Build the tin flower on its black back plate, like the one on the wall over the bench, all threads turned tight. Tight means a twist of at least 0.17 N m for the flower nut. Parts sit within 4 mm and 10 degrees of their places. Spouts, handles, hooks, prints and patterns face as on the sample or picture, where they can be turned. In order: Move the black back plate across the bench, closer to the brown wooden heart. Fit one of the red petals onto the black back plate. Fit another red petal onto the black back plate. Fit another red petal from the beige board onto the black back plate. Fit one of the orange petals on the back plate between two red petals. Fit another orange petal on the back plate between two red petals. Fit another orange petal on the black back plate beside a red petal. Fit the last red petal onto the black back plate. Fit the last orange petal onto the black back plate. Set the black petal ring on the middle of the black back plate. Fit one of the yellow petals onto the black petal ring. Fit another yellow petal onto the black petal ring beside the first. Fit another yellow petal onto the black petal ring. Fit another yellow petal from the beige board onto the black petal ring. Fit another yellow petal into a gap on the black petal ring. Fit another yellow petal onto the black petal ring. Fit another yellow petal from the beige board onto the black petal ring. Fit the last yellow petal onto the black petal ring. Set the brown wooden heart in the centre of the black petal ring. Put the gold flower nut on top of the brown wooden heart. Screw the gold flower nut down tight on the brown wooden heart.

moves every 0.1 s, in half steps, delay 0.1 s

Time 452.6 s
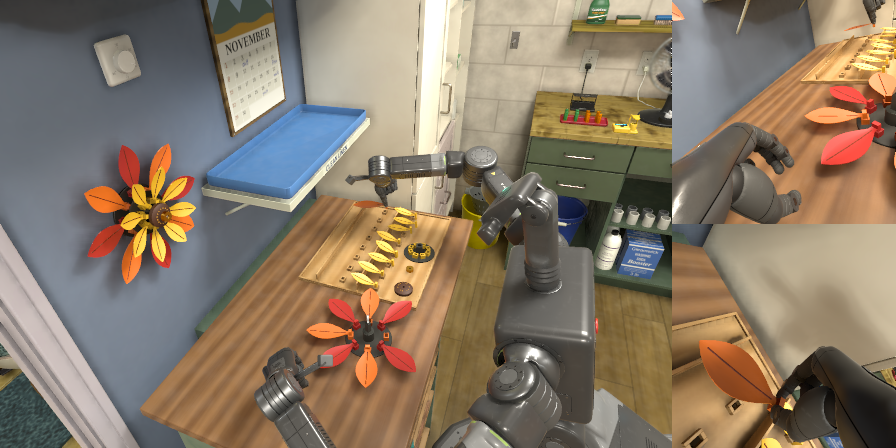C535 R530709580520598503500497600000t515537624i516558625m507545562r490542557l478541551e600657543 L465715407523593530546517413027t515474624i524432626m506433625r490460566l479461560e511699315

R495494406498440501500
R496496408497440502500
R495498411497442502500
R494498409497442500500e531504504
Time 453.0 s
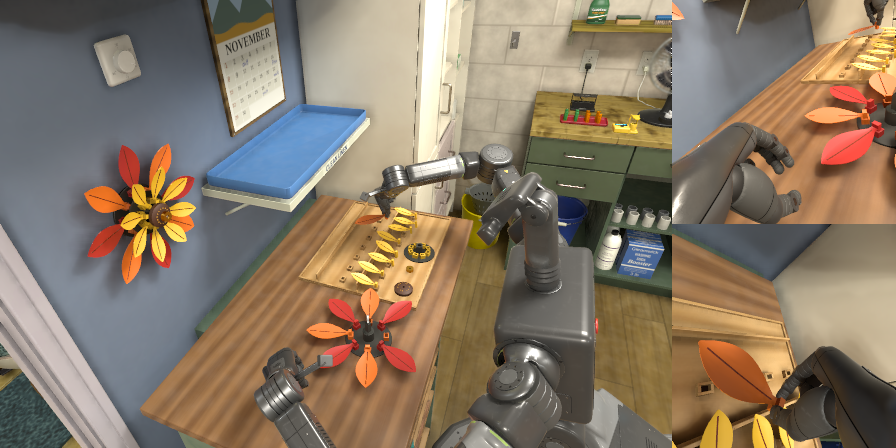C535 R528708561516598510458498591000t515537624i516558625m507545562r490542556l478542551e610657545 L465715407523593530546517413027t515474624i524432626m506433625r490460566l479461560e511699315

R494496409497440500500e524502502
R495496411497442500500e524500502
R497496410497442502500e521502502
R497498410498440501500
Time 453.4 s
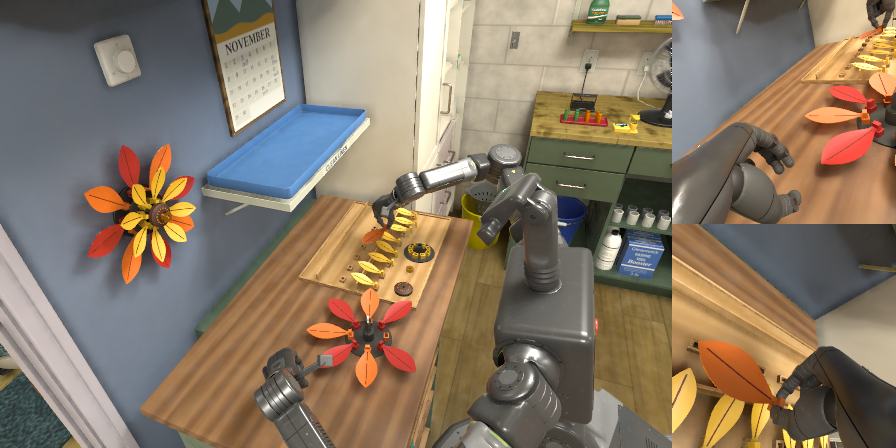C535 R527708542511598515424498565000t515537624i516558625m507545562r490542556l478542551e616658546 L465715407523593530546517413027t515474624i524432626m506433625r490460566l479461560e511699315

R497496410497440500500
R495496411497442500500
R494498412496442501500
R495498411496440501500e494498499
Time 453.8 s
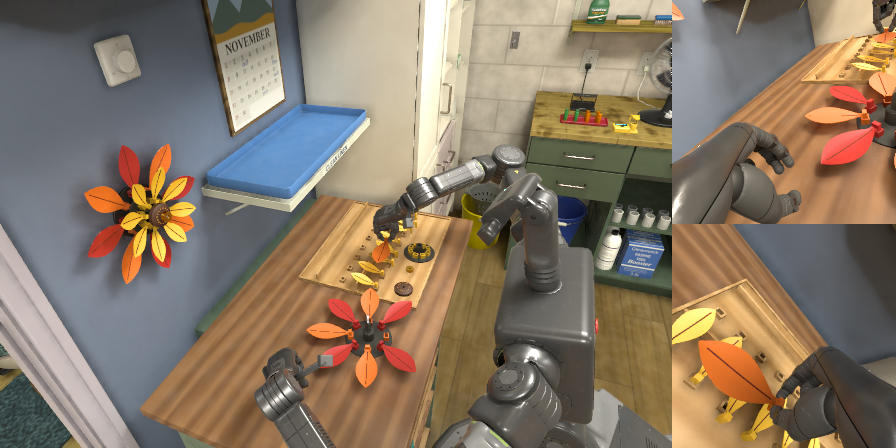C535 R525708524504598517404499527000t516537624i516558625m507545562r490542556l478542551e617659546 L465715407523593530546517413027t515474624i524432626m506433625r490460566l479461560e511699315

R497496412497440500500e488490497
R497494412497442500500
R495496411497442500500
R495498411497442500500
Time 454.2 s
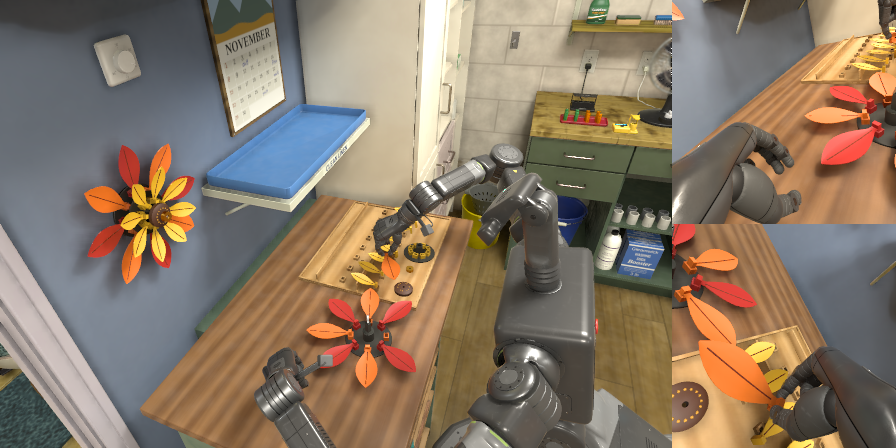C535 R524707505497599516401499485000t516537624i516558625m507545562r490542556l478542551e615657546 L465715407523593530546517413027t515474624i524432626m506433625r490460566l479461560e511699315

R495498414497442500500
R495498414497442500500e453492490
R495496414499442498500e447490490
R495496411499440498500e439492486
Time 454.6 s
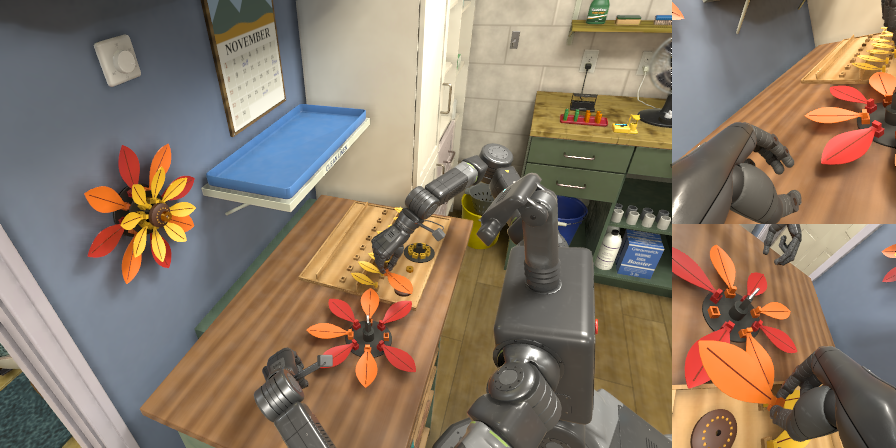C535 R522707486491599512416499446000t516537624i516558625m507545562r490542556l478542551e606656544 L465715407523593530546517413027t515474624i524432626m506433625r490460566l479461560e511699315

R495496414497440500500
R495502414499440498500
R494502412499440498500
R495506414499442498500
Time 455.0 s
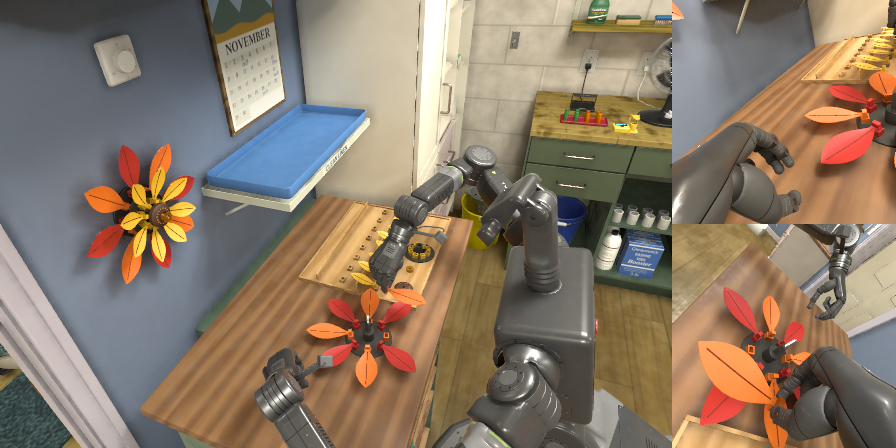C535 R521707468488599507447500415000t516537624i516558625m507545562r490542556l478542551e592655541 L465715407523593530546517413027t515474624i524432626m506433625r490460566l479461560e511699315

R496512415499446498500e421514464
R497520420499454498500
R496528435500468500500
R498534461498484501500
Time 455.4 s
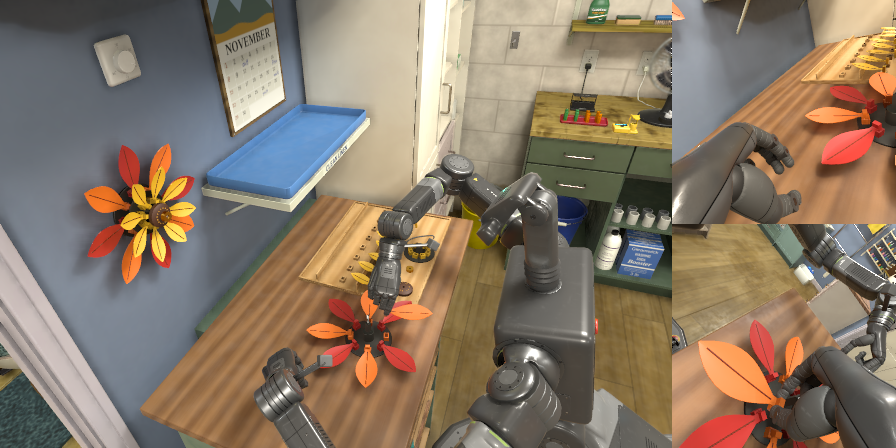C535 R519710450488599503483501401000t516537624i516558625m507545562r490542556l478542551e575658533 L465715407523593530546517413027t515474624i524432626m506433625r490460566l479461560e511699315

R500528483498494501500
R502516496
hold
hold
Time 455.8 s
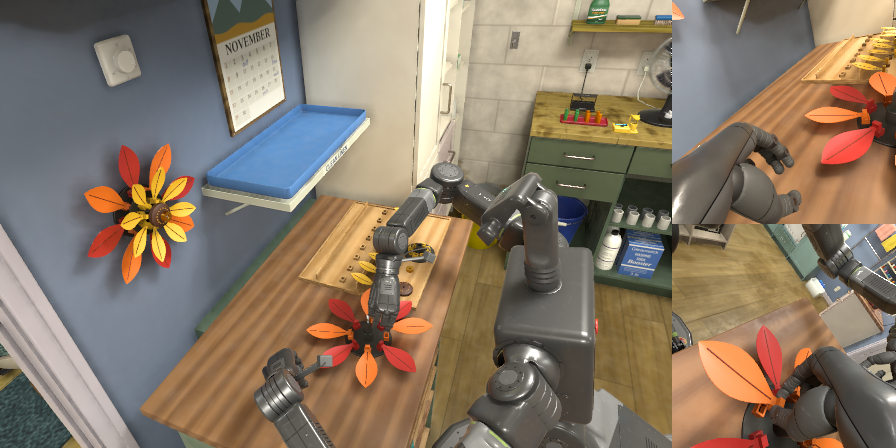C535 R519716444488599501491500400000t516537624i516558625m507545562r490542556l478542551e570662530 L465715407523593530546517413027t515474624i524432626m506433625r490460566l479461560e511699315

hold
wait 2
R502498503
hold
hold
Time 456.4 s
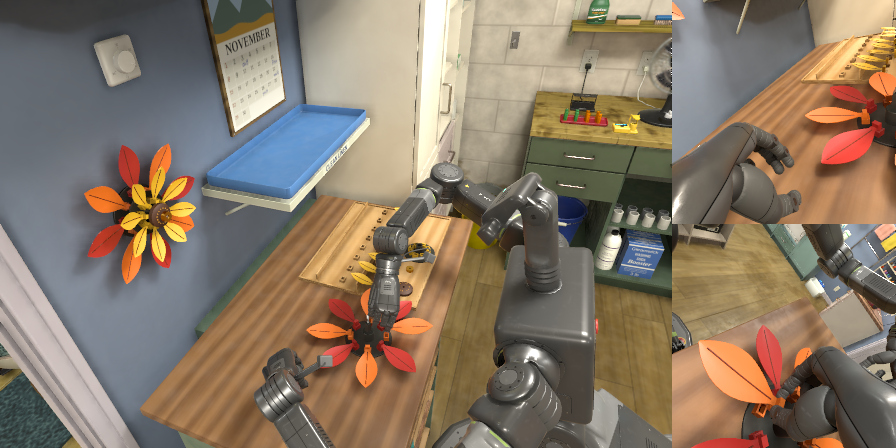C535 R519716444488599501491500400000t516537624i516558625m507545562r490542556l478542551e570662530 L465715407523593530546517413027t515474624i524432626m506433625r490460566l479461560e511699315

hold
R504500502
R504504502498500501500
R505508504497502500500
R505508504496502501500
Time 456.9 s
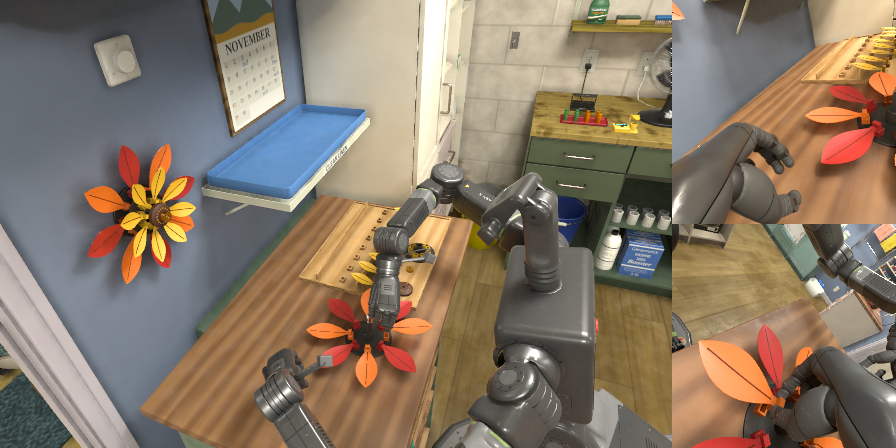C535 R519717444487599500491499400000t516537624i516558625m507545562r490542556l478542551e570663530 L465715407523593530546517413027t515474624i524432626m506433625r490460566l479461560e511699315

R504508502
R504510502
R503510500
R503508500
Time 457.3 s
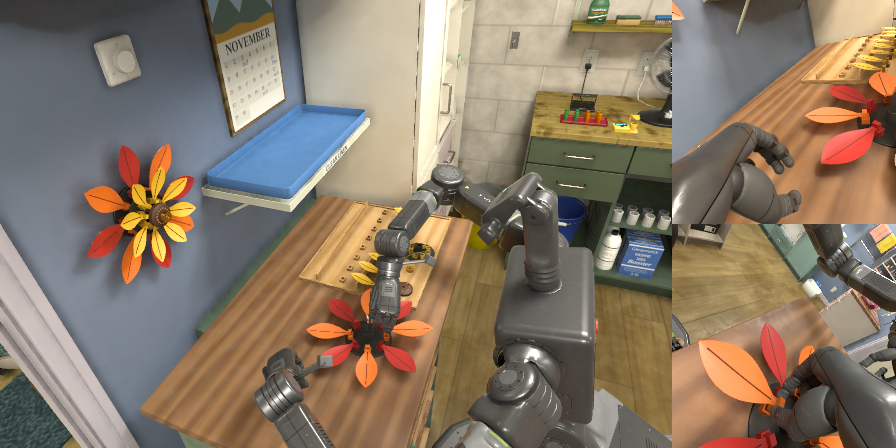C535 R519719445487599499490498401000t516537624i516558625m507545562r490542556l478542551e571665531 L465715407523593530546517413027t515474624i524432626m506433625r490460566l479461560e511699315

R503506500
R503506500
R501508502e497502500
R501510502e497502500
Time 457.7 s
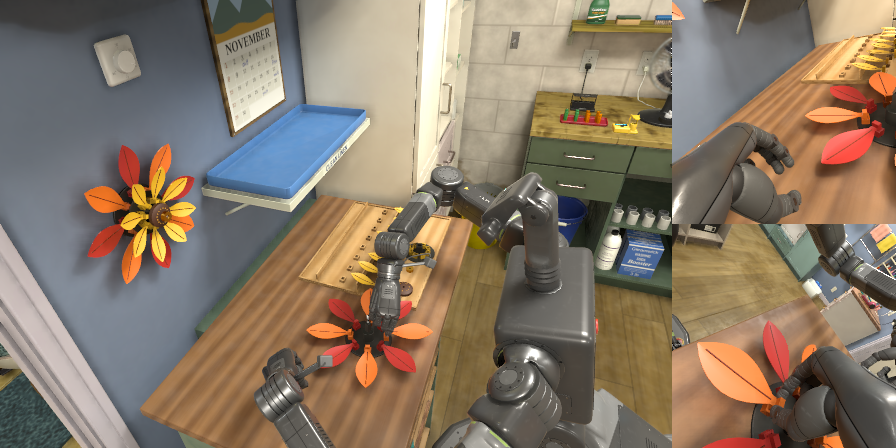C535 R519721444487599499490498401000t516537624i516558625m507545562r490542556l478542551e571666531 L465715407523593530546517413027t515474624i524432626m506433625r490460566l479461560e511699315

R501508502e497504500
R503504500e500502500
R504504502e500502500
hold
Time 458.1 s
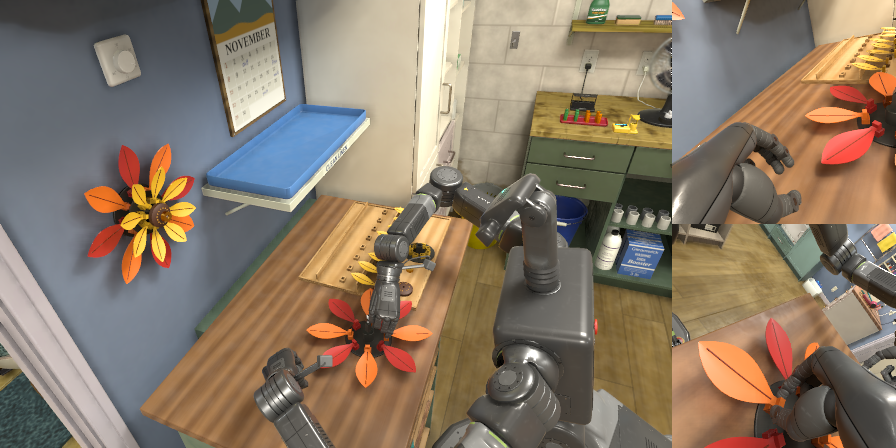C535 R519723444487599499490498401000t516537624i516558625m507545562r490542556l478542551e570666531 L465715407523593530546517413027t515474624i524432626m506433625r490460566l479461560e511699315

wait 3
Rt502510497i502490497
Rt501504499i501496499
R503498500t500499500i500501500
Rt500499500
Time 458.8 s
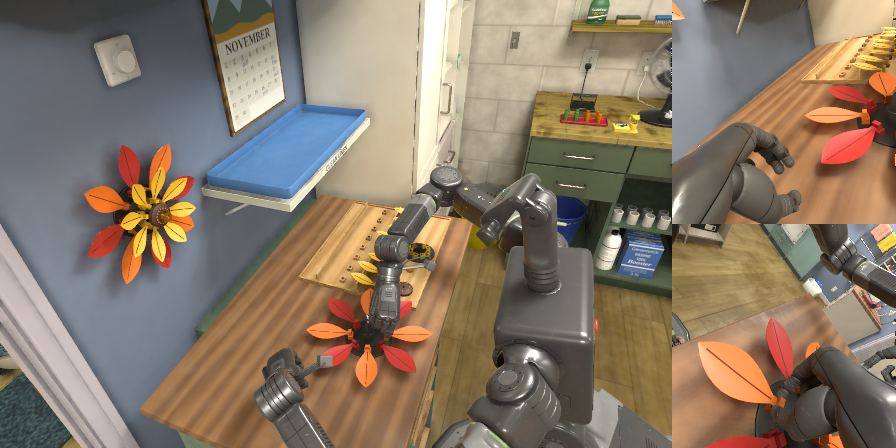C535 R519723445487599499490498401001t515536624i516559625m507545562r490542556l478542551e570666531 L465715407523593530546517413027t515474624i524432626m506433625r490460566l479461560e511699315

Rt500498500i500501500
Rt500498500i499502500
Rt500498500
Rt500498500m500500501r500500501
Rt500498500m500500502r500498503l500500503
Rt500498500m500499507r500498506l501498505
Ri500501500m500499504r500499504l501497504
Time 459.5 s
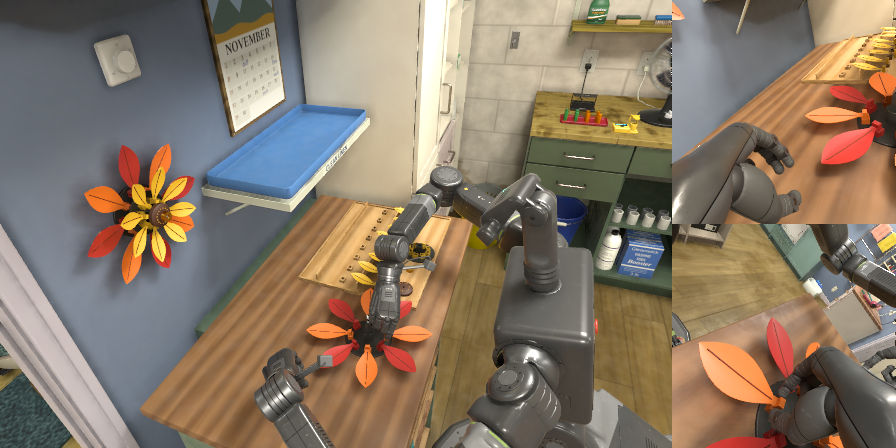C535 R519723445487599499490498401006t515532624i515562625m507545564r490541558l478542553e570666531 L465715407523593530546517413027t515474624i524432626m506433625r490460566l479461560e511699315

Rt500499500m499499507l501498504
R503494500m499501504r500500502l501499503
R502480503l500500502
R506464508t500497500i500502500m500500502r500500502l500500502
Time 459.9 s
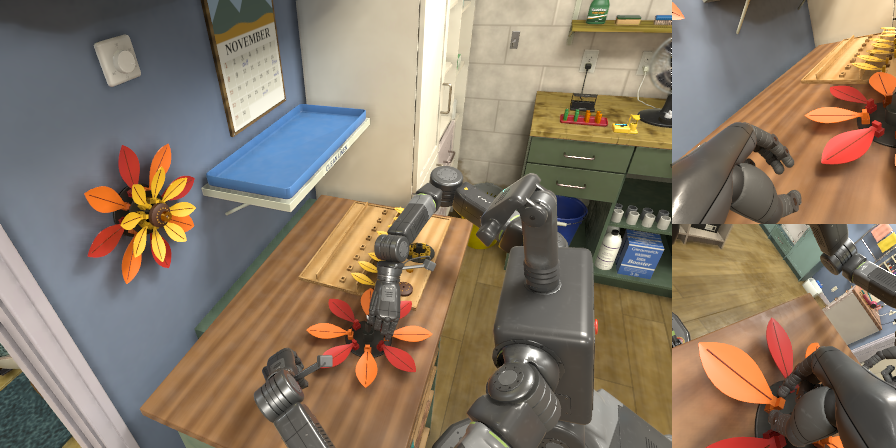C535 R519722444487599499490498401008t515531624i515563626m506544571r490540563l479539558e570666531 L465715407523593530546517413027t515474624i524432626m506433625r490460566l479461560e511699315

R515458534499502498500t500493500i500506500m500499503r500500502
R528464567r500500502e558498537
R539470598500502497500r500500502e586504551
R547478615501502494500e597508549
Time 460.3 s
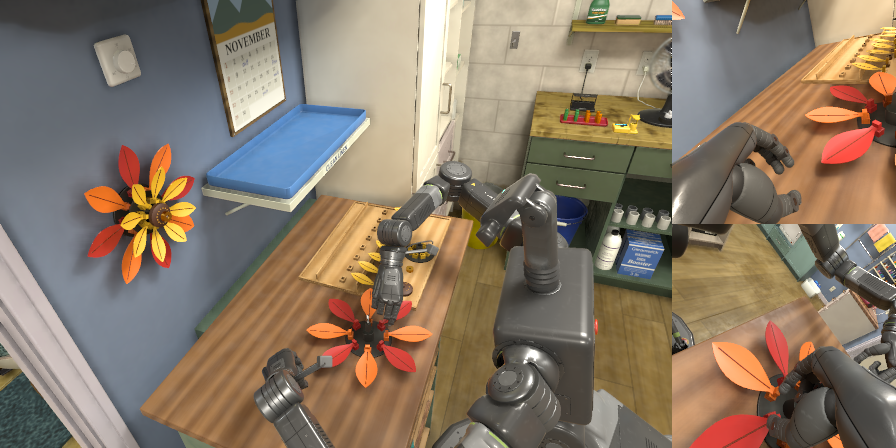C535 R523715454488599499489497401016t515525624i516568626m506544574r490540565l479539559e577664536 L465715407523592530546517413027t515474624i524432626m506433625r490460566l479461560e511699315

R551484624500504493500e602516543
R551490627500504493500e606520538
R551492624502504493500e600516527
R549492626502504493500
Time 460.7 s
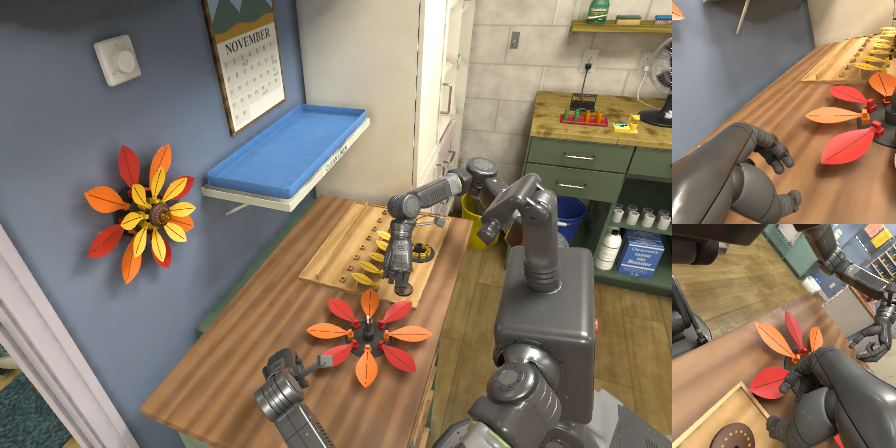C535 R533712479492600499486498401017t515524624i516569626m506544574r490540566l479539559e599667545 L465715407523593530546517413027t515474624i524432626m506433625r490460566l479461560e511699315

R551488627501504492500
R552492626
R551494627502502493500
R549496626501504492500e554506499
